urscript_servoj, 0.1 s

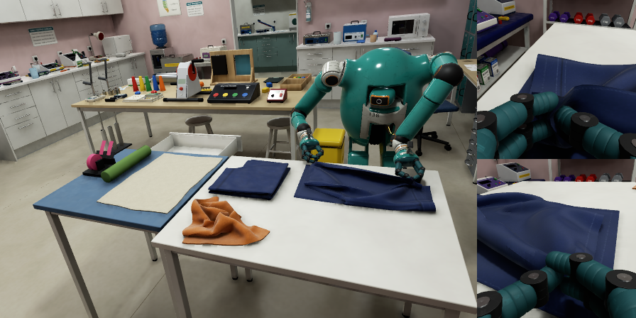R joints -10 34 7 127 -135 20 -100, 441 -315 841, 94 27 -23, 28 -96 -1, 0, tips 0 -3 143, 12 0 144, -12 10 145. L joints 118 17 -135 98 -160 82 62, 611 41 841, 96 4 -27, 4 -100 0, 0, tips 0 6 142, 12 -7 145, -12 -7 145. Torso joints 435. Base. Camera 1789 -266 1476, -87 -26 -41, -24 97 -10
servoj([-0.1715, 0.5949, 0.1273, 2.2234, -2.3507, 0.3472, -1.7492]) # right
rq_move(255) # right
set_thumb([0.000, -0.003, 0.143]) # right
set_index([0.012, 0.000, 0.144]) # right
set_middle([-0.012, 0.010, 0.145]) # right
servoj([2.0626, 0.3042, -2.3612, 1.7177, -2.7918, 1.4312, 1.0883]) # left
rq_move(255) # left
set_thumb([0.000, 0.006, 0.142]) # left
set_index([0.012, -0.007, 0.145]) # left
set_middle([-0.012, -0.007, 0.145]) # left
set_torso([0.435])
set_base([0.000, 0.000, 0.0000])

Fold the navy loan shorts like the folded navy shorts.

servoj([-0.1795, 0.6003, 0.1292, 2.2254, -2.3450, 0.3406, -1.7504]) # right
rq_move(234) # right
set_thumb([0.000, -0.018, 0.145]) # right
set_index([0.012, 0.015, 0.146]) # right
set_middle([-0.012, 0.015, 0.147]) # right
servoj([2.0616, 0.3088, -2.3643, 1.7249, -2.7953, 1.4355, 1.0924]) # left
set_thumb([0.000, 0.013, 0.144]) # left
set_index([0.012, -0.013, 0.145]) # left
set_middle([-0.012, -0.014, 0.146]) # left
